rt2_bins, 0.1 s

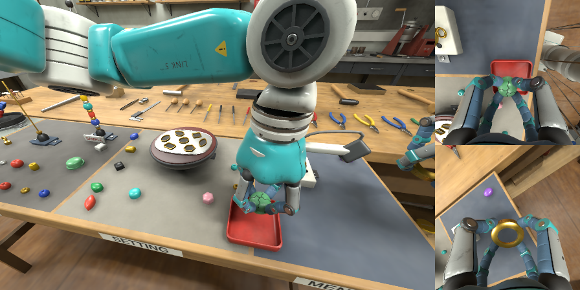R 471 -171 106, 41 11 -90, -80 -42 -42, 44, tips 0 -29 121, 29 0 122, 0 29 122, -28 0 122. L 332 49 61, 2 -1 -100, -49 -87 -1, 24, tips 0 18 122, 19 0 123, 0 -19 122, -19 0 123. Base. Head 26 35. Camera 155 38 280, 73 35 -58, 44 -90 0

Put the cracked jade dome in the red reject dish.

0 128 128 128 128 128 128 195 128 128 128 128 128 128 128 128 128 128 128 128 127 128 128 128 129 128 237 128 128 128 128 128 128 128 128 128 128 128 128 128 128 128 128 128
